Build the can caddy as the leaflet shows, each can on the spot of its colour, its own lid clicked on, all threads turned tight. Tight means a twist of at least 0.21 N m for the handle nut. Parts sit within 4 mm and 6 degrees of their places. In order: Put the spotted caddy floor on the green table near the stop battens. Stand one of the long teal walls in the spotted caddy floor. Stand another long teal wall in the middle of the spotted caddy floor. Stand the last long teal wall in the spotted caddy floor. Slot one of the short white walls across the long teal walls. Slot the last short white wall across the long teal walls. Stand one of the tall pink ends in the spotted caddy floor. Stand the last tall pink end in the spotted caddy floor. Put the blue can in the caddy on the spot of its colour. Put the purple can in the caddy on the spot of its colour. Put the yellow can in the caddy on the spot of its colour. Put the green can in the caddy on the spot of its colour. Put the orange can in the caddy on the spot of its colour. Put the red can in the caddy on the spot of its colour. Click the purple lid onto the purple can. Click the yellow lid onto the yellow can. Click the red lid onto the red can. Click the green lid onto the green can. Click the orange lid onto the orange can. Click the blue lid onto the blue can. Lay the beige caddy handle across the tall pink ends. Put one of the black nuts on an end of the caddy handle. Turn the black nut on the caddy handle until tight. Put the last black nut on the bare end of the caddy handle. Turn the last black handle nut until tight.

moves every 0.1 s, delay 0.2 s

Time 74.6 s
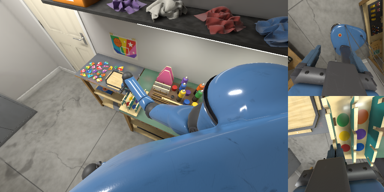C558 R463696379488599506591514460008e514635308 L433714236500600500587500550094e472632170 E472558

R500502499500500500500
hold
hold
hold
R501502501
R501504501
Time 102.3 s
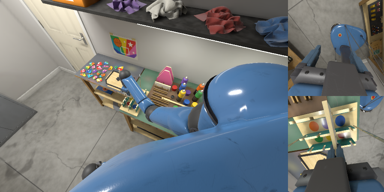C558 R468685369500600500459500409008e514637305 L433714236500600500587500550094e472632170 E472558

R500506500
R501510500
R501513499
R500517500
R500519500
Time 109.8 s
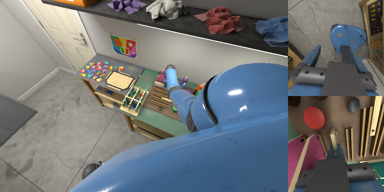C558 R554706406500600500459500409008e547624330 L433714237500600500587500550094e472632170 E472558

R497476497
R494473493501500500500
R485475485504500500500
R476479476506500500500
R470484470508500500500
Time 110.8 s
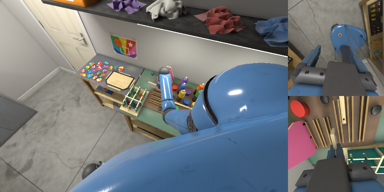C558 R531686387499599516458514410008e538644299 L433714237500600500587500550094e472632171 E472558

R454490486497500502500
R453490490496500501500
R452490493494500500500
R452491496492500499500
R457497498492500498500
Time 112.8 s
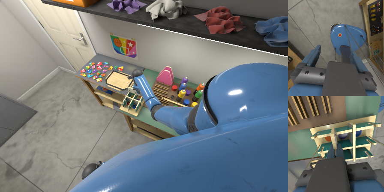C558 R488693378500600500459500409008e522638306 L433714237500600500587500550094e472632170 E472558

R500508499
R500505500
R500503500
hold
R500500500
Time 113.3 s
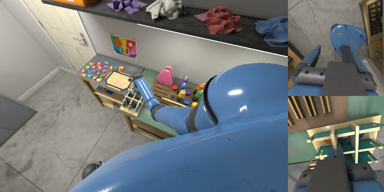C558 R488698378500600500459500409008e522639306 L433714237500600500587500550094e472632170 E472558

hold
R500500500
R500505500
R500511500
R500513500
R500512500
R500508500
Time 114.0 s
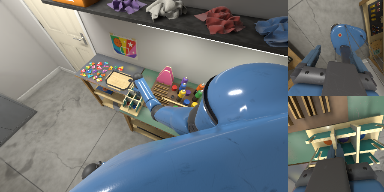C558 R488701378500600500459500409008e522638306 L433714237500600500587500550094e472632170 E472558

R500505500500500500512
hold
hold
hold
hold
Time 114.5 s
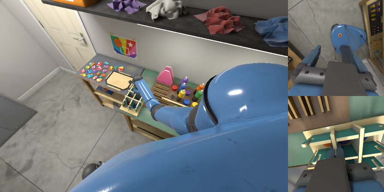C558 R488705379500600500459500409010e522638307 L433714237500600500587500550094e472632171 E472558

hold
hold
R500490499
R501480500
R505471504500500501500
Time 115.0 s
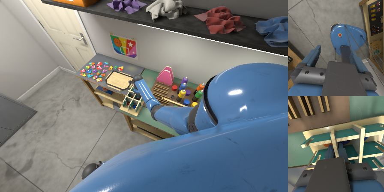C558 R488705378500600500459500409020e522638306 L433714236500600500587500550094e472632170 E472558

R511465508500500502500
R522466516502500504500
R533471523503500506509
R538476526503500508500
R539478528504500509500
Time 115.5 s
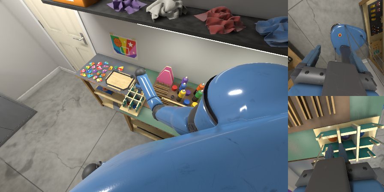C558 R494689382497600502459500409020e525638307 L434714237500600500587500550094e472632170 E472558

R539478528504500509500
R538477528504500510500
R538478528504500510500
R538478528505501509500
R538478527505501509500
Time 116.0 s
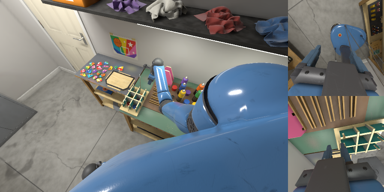C558 R517675399477597510459499409029e538635317 L433714237500600500587500550094e472632170 E472558

R539477527504500510500
R539477528504500510500
R539479528505500509500
R536486525504500506500
R532493522502501504500
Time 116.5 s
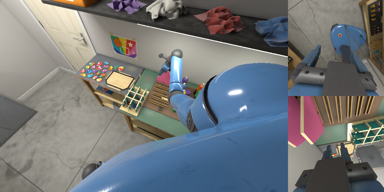C558 R537664413461591517458499409029e549627326 L433714237500600500587500550094e472632170 E472558

R521503514501501502500
R510510507501500501500
R503509502
hold
hold
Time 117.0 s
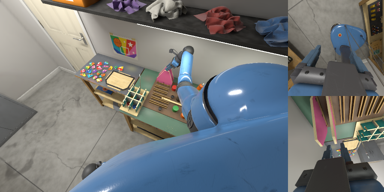C558 R552663423454586521458500409029e558618333 L433714236500600500587500550094e472632170 E472558

hold
R498508500
R497515500
R498517500
R500516500
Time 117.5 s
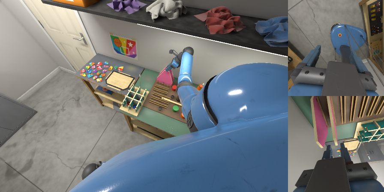C558 R551666423454586521458500409029e558618333 L433714237500600500587500550094e472632170 E472558

R500509499
R500502499
hold
R500500500500500500471
hold
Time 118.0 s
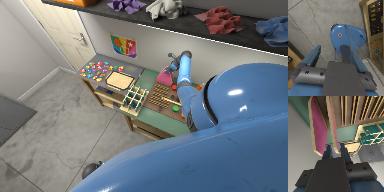C558 R551671423454586521458500409029e558618333 L433714236500600500587500550094e472632170 E472558

hold
hold
hold
hold
hold
hold
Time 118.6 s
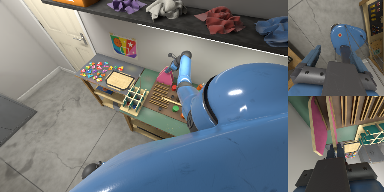C558 R551671423454586521458500409009e558618333 L433714236500600500587500550094e472632170 E472558

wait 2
R500491500
R500482500
R499472499
R495465496
R487462488
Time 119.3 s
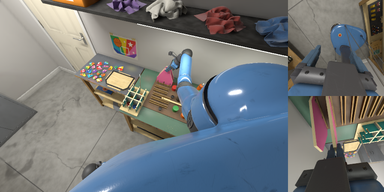C558 R551666423454587521458500409009e558618333 L433714236500600500587500550094e472632170 E472558

R478464481500500500500
R470472475
R465480470
R462487468
R461492468
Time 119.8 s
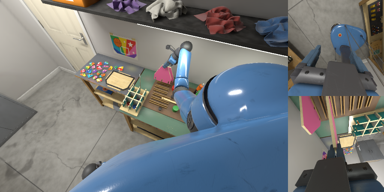C558 R540648413455587521458500409009e553624328 L433714236500600500587500550094e472632170 E472558

R461496468
R461499467
R461501467
R461502467
R462503467
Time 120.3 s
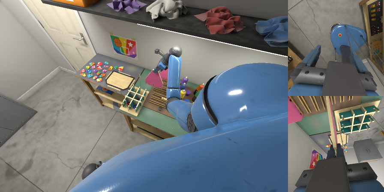C558 R518645395455587521458500409009e543635316 L433714236500600500587500550094e472632170 E472558

R462503467
R462503468
R462503468
R462503467
R462503468
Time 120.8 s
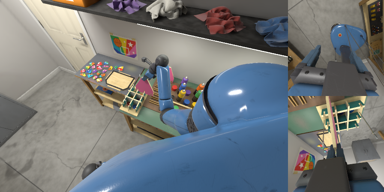C558 R497647377455587521458500409009e535642303 L433714237500600500587500550094e472632170 E472558

R462503468500499500500
R462503468
R465502470
R470502474
R478501481
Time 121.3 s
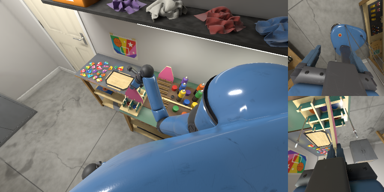C558 R473649358455587521459501409009e529646289 L433714237500600500587500550094e472632170 E472558

R486500488
R494500494
hold
hold
hold
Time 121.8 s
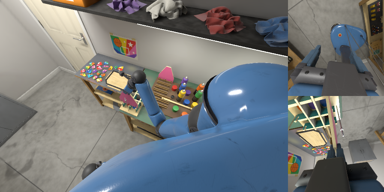C558 R466650352455587521459500409009e528647286 L433714237500600500587500550094e472632170 E472558

R499503501
R499507501500500501500
R500510500
R500513500
R500517500
